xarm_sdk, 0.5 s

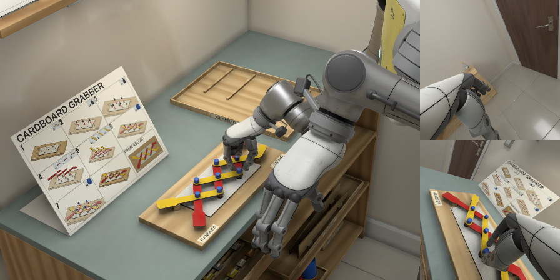R 447 -159 67, 2 0 -100, 100 4 2, 9, tips 16 32 134, 17 66 136, 7 48 73, -11 45 65. L 325 507 480, 0 -1 -100, -64 -76 1, 104, tips 9 10 133, 25 -112 135, 6 -113 135, -11 -113 131. Base. Camera 345 1254 1159, 10 -81 -58, -99 -10 -4
right.set_servo_cartesian([447.4, -158.9, 66.8, 178.9, -0.2, 92.6])
right.set_gripper_position(72)
right.move_thumb(15.5, 32.2, 134.4)
right.move_index(16.7, 66.5, 135.7)
right.move_middle(7.1, 47.8, 73.4)
right.move_ring(-10.7, 44.6, 65.3)
left.set_servo_cartesian([324.9, 507.2, 479.7, 179.7, -0.1, -40.1])
left.set_gripper_position(850)
left.move_thumb(8.8, 9.9, 133.1)
left.move_index(24.9, -112.5, 134.8)
left.move_middle(6.5, -112.6, 135.3)
left.move_ring(-11.4, -113.1, 131.3)
base.move(0.0, 0.0, 0.0)

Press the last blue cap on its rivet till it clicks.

right.set_servo_cartesian([468.1, -162.5, 73.1, 179.6, 0.2, 92.6])
right.set_gripper_position(108)
right.move_thumb(14.9, 29.6, 134.6)
right.move_index(16.0, 69.9, 135.7)
right.move_middle(7.1, 47.9, 77.1)
right.move_ring(-10.7, 43.6, 71.1)
left.set_servo_cartesian([325.1, 507.5, 479.5, 179.7, -0.1, -40.1])
